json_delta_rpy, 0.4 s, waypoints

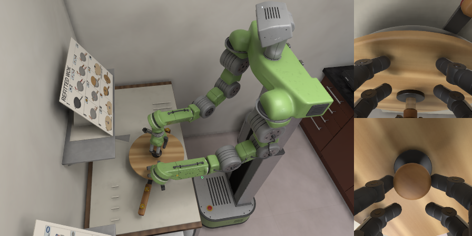R 492 6 171, 0 0 -100, -56 -83 0, 37, tips 18 -27 146, 18 26 146, -18 22 145, -18 -22 145. L 506 109 135, 1 -52 -86, 100 3 0, 50, tips 18 33 146, 18 -33 147, -18 -33 147, -18 33 147. Base. Camera 539 723 1327, -12 -62 -78, -99 16 2

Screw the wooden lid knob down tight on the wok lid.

{"right": {"position": {"x": 0.3, "y": 1.1, "z": -1.2}, "rotation": {"roll": 0.0, "pitch": 0.1, "yaw": -1.3}, "grip": 0.16, "thumb": {"thumb_x": 0.1, "thumb_y": 18.6, "thumb_z": -5.7}, "index": {"index_x": 0.0, "index_y": -25.9, "index_z": -8.6}, "middle": {"middle_x": 0.0, "middle_y": -19.6, "middle_z": -5.9}, "ring": {"ring_x": 0.0, "ring_y": 19.7, "ring_z": -6.9}}, "left": {"position": {"x": -1.9, "y": -0.7, "z": -6.6}, "rotation": {"roll": -0.2, "pitch": -0.3, "yaw": -0.1}, "grip": 0.42, "thumb": {"thumb_x": 0.6, "thumb_y": 0.4, "thumb_z": -0.2}, "index": {"index_x": 0.0, "index_y": -2.1, "index_z": 2.1}, "middle": {"middle_x": 0.0, "middle_y": 0.1, "middle_z": 0.1}, "ring": {"ring_x": 0.0, "ring_y": -0.3, "ring_z": -0.1}}}
